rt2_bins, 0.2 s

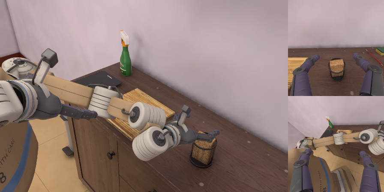R 278 9 411, 9 84 -53, 88 -32 -36, 126, tips 0 -74 146, 0 74 147. L 615 189 200, 64 70 -31, 74 -68 0, 90, tips 0 53 146, 0 -53 147. Camera 461 -429 729, -3 82 -57, 100 5 2

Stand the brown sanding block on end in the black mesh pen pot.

1 128 128 128 128 128 128 0 128 128 128 128 128 128 128 128 128 128 128 128 73 128 128 128 128 128 128
